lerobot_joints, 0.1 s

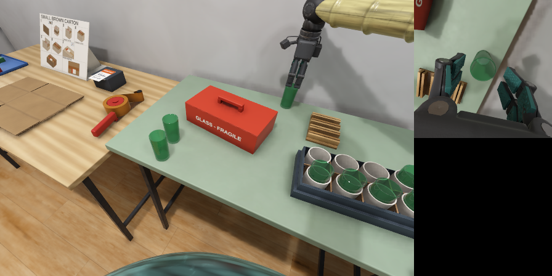R joints 115 26 66 74 -64 -85 -40, 891 -120 128, 0 0 -100, 99 -13 0, 71. Torso joints 467. Base. Camera 128 21 498, 69 19 -70, 26 -96 0
{"j1.pos": 115.2, "j2.pos": 25.6, "j3.pos": 65.6, "j4.pos": 73.6, "j5.pos": -64.5, "j6.pos": -85.0, "j7.pos": -40.4, "grip.pos": 63, "t1.pos": 466.8, "forward.pos": 0.0, "left.pos": 0.0, "turn_left.pos": 0.0}

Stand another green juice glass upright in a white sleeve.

{"j1.pos": 113.7, "j2.pos": 26.0, "j3.pos": 65.5, "j4.pos": 74.6, "j5.pos": -65.6, "j6.pos": -83.5, "j7.pos": -39.8, "grip.pos": 63, "t1.pos": 465.7, "forward.pos": 0.0, "left.pos": 0.0, "turn_left.pos": 0.0}
